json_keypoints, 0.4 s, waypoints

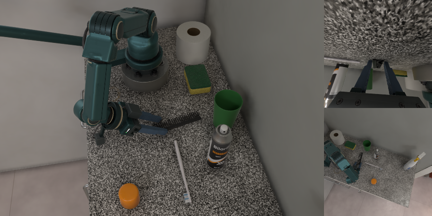R 209 -37 14, 2 77 -64, -100 2 0, 35. Camera 687 -225 735, -58 24 -78, 39 92 -1
{"arm": {"points": [206.7, -129.4, 91.1, 236.7, -37.9, 14.2, 181.4, -36.5, 14.2]}}

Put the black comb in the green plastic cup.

{"arm": {"points": [207.8, -128.1, 99.3, 230.4, -36.8, 21.9, 188.6, -36.1, 21.8]}}
